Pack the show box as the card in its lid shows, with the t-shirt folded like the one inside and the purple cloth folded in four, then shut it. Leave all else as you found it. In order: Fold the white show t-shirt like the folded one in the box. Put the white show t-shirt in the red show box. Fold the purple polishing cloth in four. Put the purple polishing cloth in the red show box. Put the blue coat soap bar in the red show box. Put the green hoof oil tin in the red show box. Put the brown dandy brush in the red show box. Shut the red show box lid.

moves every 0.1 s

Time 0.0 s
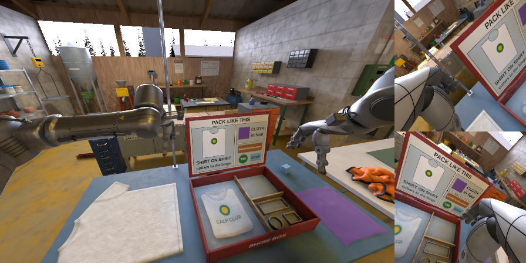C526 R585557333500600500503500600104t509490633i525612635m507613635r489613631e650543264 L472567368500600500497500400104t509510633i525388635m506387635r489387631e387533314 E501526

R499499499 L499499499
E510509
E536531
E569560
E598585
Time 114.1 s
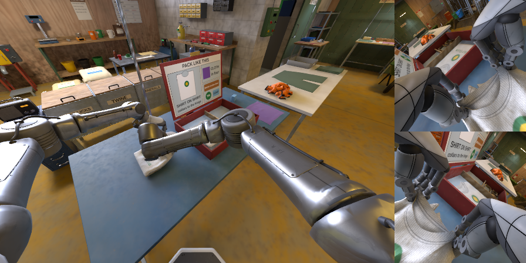C542 R466635371500600502562499578000t517543634i525557636m504551635r489551632e535563329 L446635397502600499408502460000t517458634i526443636m503447635r489450631e385560314 E500542

Rt505538480 Lt505463480
Rt505537480 Lt505463480
Rt505537480 Lt505463480
Rt505538480 Lt505463480
R499494497t505538480 L499493497501500500500t505463480
R496487495501500499500t505538480 L496486495501499499500t505463480
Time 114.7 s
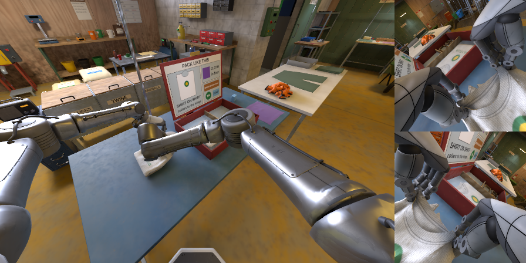C542 R466634370500600503562498578000t517543634i525557636m504551635r489551632e535563329 L446634396502600499408502460000t517458634i526443636m503447635r489450631e384559313 E500542

R492478493501499498500t505537480 L493478493502499498500t505463480e489489493
R490472491502499498500t505537480 L491474491t505463480e488486492
R490469490502499498500t505538480e488480499 L490471491502500498500t505463480e486486491
R491469490502499497500t505538480e486470499 L491470490502499497500t505463480
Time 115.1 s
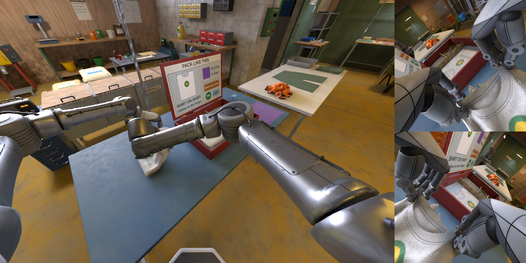C542 R462623368503600505561494579000t517543634i525557636m504551635r489551632e532557329 L442623394506600502409506459000t517458634i526443636m503447635r489450631e378553309 E500542

R492469491502499497500t505538480e486465498 L490470490t505463480
R491468490502498497500t505537480e484464497 L490470489501499498500t505463480
R492468489502497497500t505537480e487464496 L490470488502498498500t505463480
R492467488502496497500t505537480e486462494 L489471486502496497500t505463480
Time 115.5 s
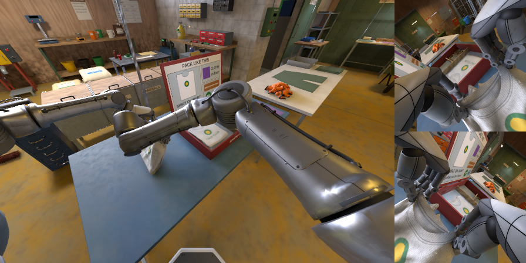C542 R458612364507599508558489581000t517543634i525557636m504551635r489551632e526541328 L438613390508600505410509457000t517458634i526443636m503447635r489450631e371547303 E500542

R494466489502496498500t505538480e490464494 L489470485502496497500t505463480
R496468489502496498500t505538480e494468494 L491471485502496498500t505463480
R501470491502494498500t505537480e498465494 L495471488501495498500t505463480
R506471495501492498500t505537480e506466496 L500472491501494498500t505463480
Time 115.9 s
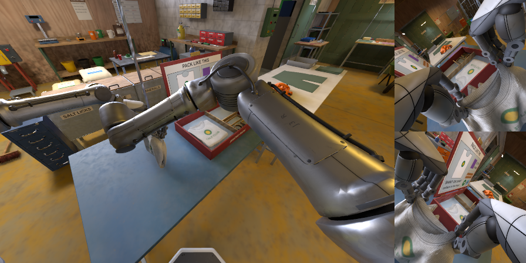C542 R457597360509599513551484585000t517543634i525557636m504551635r489551632e524526326 L434600385512599508414514451000t517458634i527443636m503447635r489450631e365540295 E500542

R514471499501490499500t505537480 L505473493501492498500t505463480
R520472502501489499500t505537480 L509473494501491499500t505463480
R525473504501489499500t505537480 L514473494501490499500t505463480
R528475506500488499500t505537480 L516473493501489500500t505463480
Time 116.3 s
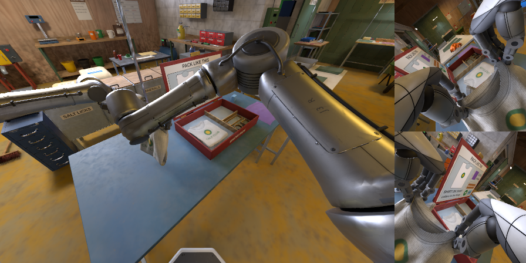C542 R465586362508598516536482591000t517543634i525557636m504551635r489551632e535515327 L438589382512599512422517440000t517458634i527443636m503447635r489450631e363533290 E500542

R530479506500488499500t505537480 L518476493501488500500t505463480
R530484506501489500500t505537480 L519480493501488499500t505463480
R530489506501489500500t505537480e539490501 L521484493501489499500t505463480
R529492506500490500500t505537480e540498502 L522489493501489499500t505463480
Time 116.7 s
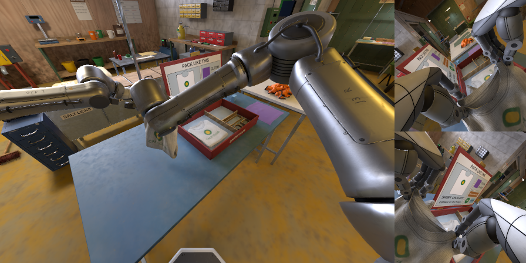C542 R475581365507598518523481596000t517543634i525557636m504551635r489551632e552509328 L444581380511598514432518429000t517458634i527443636m503447635r489450631e363530290 E500542

R529494505500490500500t505537480e541504502 L523493493501489500500t505463480
R530495505500490500500t505537480 L524494494500489500500t505463480
R531495506500490500500t505537480 L527495494500489500500t505463480
R532496506499490500500t505537480 L529495494500489500500t505463480
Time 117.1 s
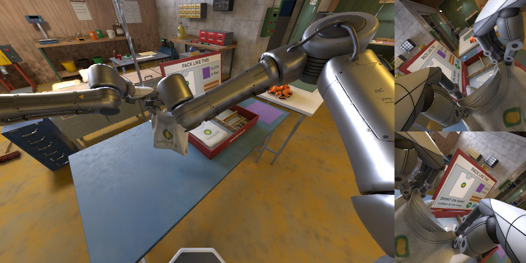C542 R489578368504598519506481598000t517543634i525557636m504551635r489551632e570509328 L455579378508598517445518418000t517457634i527443636m503447635r489450631e365532294 E500542

R533496506500490500500t505537480 L530495495501489499500t505463480
R533496506500489500500t505537480e543501491 L532495495501489500500t505463480e521505524
R534497506500489500500t505537480e544502488 L534497495500489500500t505463480
R535497507500490500500t505537480e544503486 L536497495500489500500t505464480
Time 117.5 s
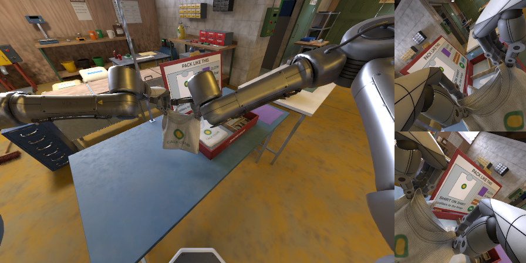C542 R502577371501598519491481598000t517543634i525557636m504551635r489551632e588509324 L468578376506598518459519411000t517457634i527443636m503447635r489450631e373534304 E500542

R536498507500490501500t505537480e543505484 L537497495500488500500t505464480
R536498507500490501500t505537480 L538497495500489500500t505464481
R532498506500491500500t505537480 L535498495500491501500t505464481
R524498505500493500500t505537480 L527499496500493501500t505464481
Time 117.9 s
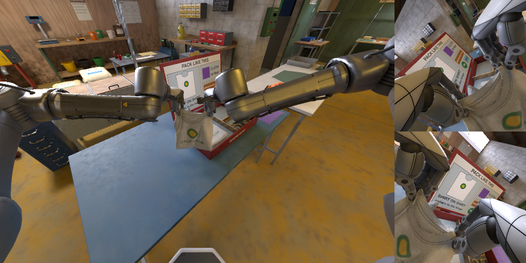C542 R515577374499598519478481596000t517543634i525557636m504551635r489551632e605511316 L482577375502598519473518406000t517457634i527443636m503447635r489450631e385536316 E500542

R514499502t505537480 L515499497500495500500t505464481
Rt505537480 L505499498t505464481
R499499499500500500500t505537480 Lt505464481
Rt505537480 L499499499t505464481
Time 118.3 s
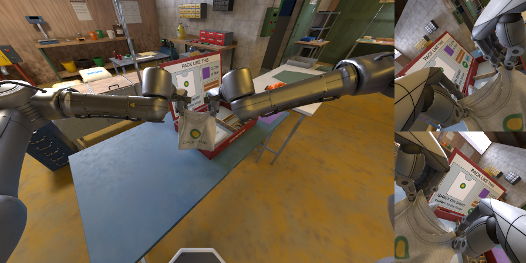C542 R518577374498598519476481595000t517543634i525557636m504551635r489551632e609512314 L485577375502598519476518405000t517457634i527443636m503447635r489450631e390537319 E500542

Rt505537480 Lt505464481
Rt505537480 Lt505464481
Rt505537480 Lt505464481
Rt505537480 Lt505464481
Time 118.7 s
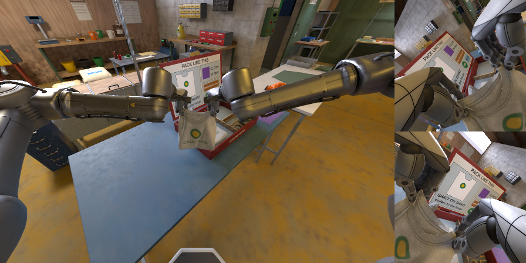C542 R518577375498598519476481595000t517543634i525557636m504551635r489551632e609512314 L485577375502598518476518405000t517457634i527443636m503447635r489450631e390537319 E500542

Rt505537480 Lt505464481
Rt505537480 Lt505464481 B500498501
Rt505537480 Lt505464481 B501494504
Rt505537480 Lt505464481 B502487509
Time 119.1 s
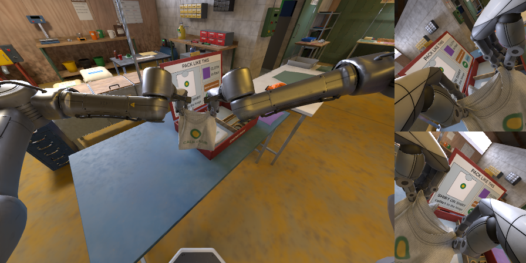C542 R518577375498598519476481595000t517543634i525557636m504551635r489551632e609512314 L485577375502598519476519405000t517457634i527443636m503447635r489450631e391537319 E500542

R502499499t505537480 Lt505464481 B503479514
Rt505537480 Lt505464481 B504471519
Rt505537480 Lt505464481 B506465524
Rt505537480 Lt505464481 B507459528
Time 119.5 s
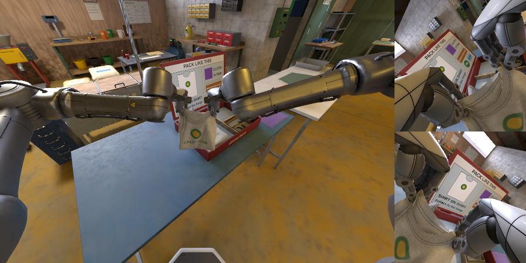C542 R518577375498598519476481595000t517543634i525557636m504551635r489551632e608512313 L485577375502598519476519405000t517457634i527443636m503447635r489450631e390537320 E500542

Rt505537480 Lt505464481 B508453532
Rt505537480 Lt505464481 B509447536
Rt505537480 Lt505464481 B510442539
Rt505537480 Lt505464481 B511438541
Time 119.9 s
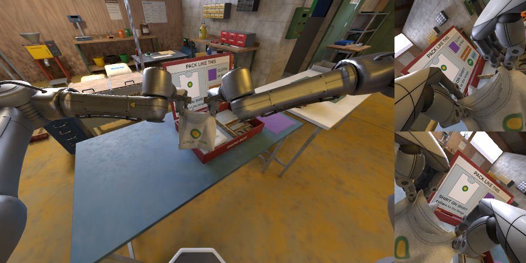C542 R518577375498598519476481595000t517543634i525557636m504551635r489551632e607512312 L485577375502598519476519405000t517457634i527443636m502447635r489450631e389537321 E500542

Rt505537480 Lt505464481 B512434544
Rt505537480 Lt505464481 B513432547
Rt505537480 Lt505464481 B514429549
Rt505537480 Lt505464481 B514427550
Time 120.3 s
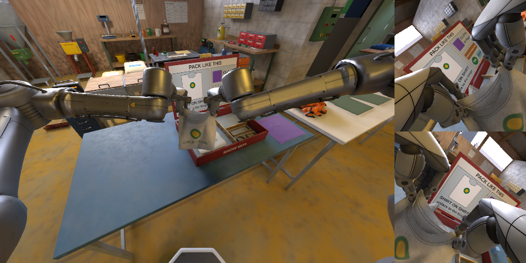C542 R518577375498598519476481595000t517543634i525557636m504551635r489551632e607512312 L485577375502598519476519405000t517457634i527443636m502447635r489450631e388537321 E500542

Rt505537480 Lt505464481 B513426550
Rt505537480 Lt505464481 B513425550
Rt505537480 Lt505464481 B514426549
Rt505537480 Lt505464481 B514428548
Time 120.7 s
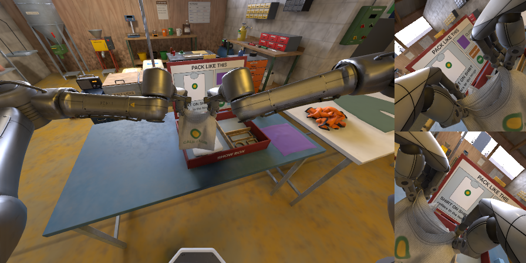C542 R517577375498598519476481595000t517543634i525557636m504551635r489551632e606512312 L485577375502598519476519405000t517457634i527443636m502447635r489450631e388537321 E500542

Rt505537480 Lt505464481 B513431547
Rt505537480 Lt505464481 B512433546
Rt505537480 Lt505464481 B512436544
Rt505537480 Lt505464481 B511440541
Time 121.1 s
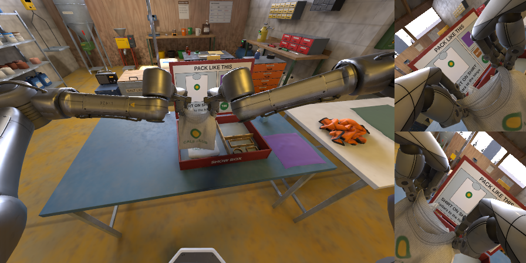C542 R518577375498598519476481595000t517543634i525557636m504551635r489551632e609512314 L485577375502598518476518405000t517457634i527443636m502447635r489450631e390537319 E500542

Rt505537480 Lt505464481 B510445537
Rt505537480 Lt505464481 B508450533
Rt505537480 Lt505464481 B507456530
Rt505537480 Lt505464481 B506462526
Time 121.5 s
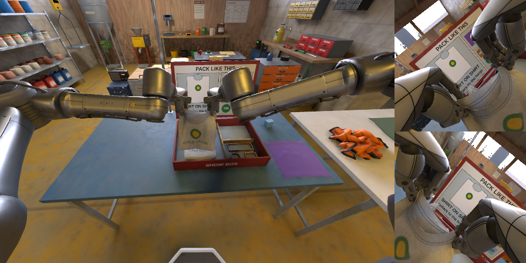C542 R517577374498598519476481595000t517543634i525557636m504551635r489551632e607512313 L485577375502598518476518405000t517457634i527443636m502447635r489450631e389537320 E500542

Rt505537480 Lt505464481 B505469521
Rt505537480 Lt505464481 B504475517
Rt505537480 Lt505464481 B503482512
Rt505537480 Lt505464481 B502490507
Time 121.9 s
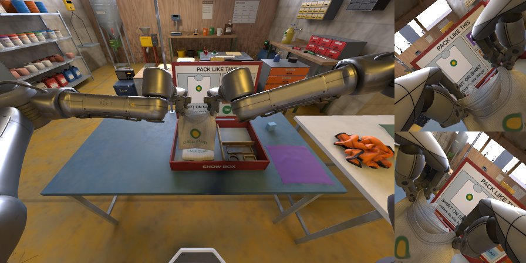C542 R517577374498598519476481595000t517543634i525557636m504551635r489551632e608512314 L485577375502598518476518405000t517457634i527442636m502447635r489450631e389537319 E500542

Rt505537480 Lt505464481
Rt505537480 Lt505464481
Rt505537480 Lt505464481
Rt505537480 Lt505464481
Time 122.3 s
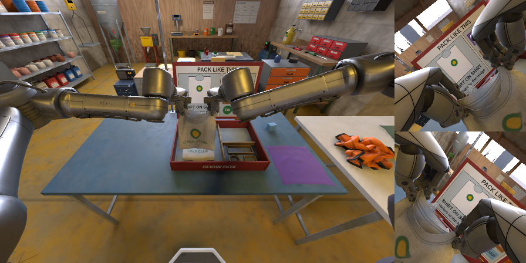C542 R518577374498598519476481595000t517543634i525557636m504551635r489551632e609512314 L485577375502598518476518405000t517457634i527442636m502447635r489450631e391537319 E500542

Rt505537480 Lt505464481
Rt505537480 Lt505464481
Rt505537480 Lt505464481
Rt505537480 Lt505464481
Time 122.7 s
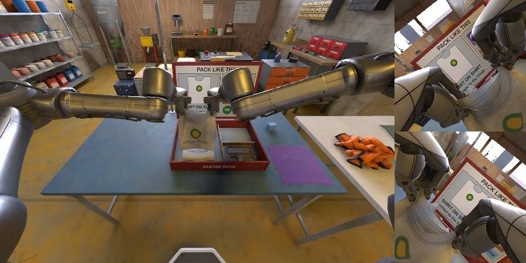C542 R518577374498598519476481595000t517543634i525557636m504551635r489551632e609512314 L485577375502598518476518405000t517457634i527442636m502447635r489450631e390537319 E500542

Rt505537480 Lt505464481
Rt505537480 Lt505464481
Rt505537480 Lt505464481
R501504498t505537480 L501504498t505464481
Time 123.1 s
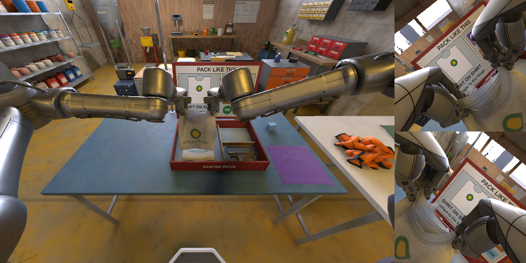C542 R518577374498598519476481595000t517543634i525557636m504551635r489551632e609512314 L485577375502598519476519405000t517457634i527442636m502447635r489450631e390537319 E500542

R503510498t505537480 L503510498t505464481
R504516498t505537480 L505516498t505464481
R505520498t505537480 L505520498t505464481
R504523498t505537480 L504523498t505464481
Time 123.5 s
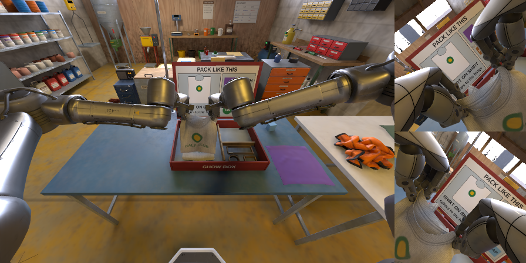C542 R519583374498598519476481595000t517543634i525557636m504551635r489551632e610517315 L486583374502598518476518405000t517457634i527442636m502447635r489450631e392541320 E500542

R503523498t505537480 L503523498t505464481
R501523498t505537480e500516505 L502523498t505464481
R500524499t505537480e497516506 L501523499t505464481
R500523500t505537480e497517506 L500524500t505464481
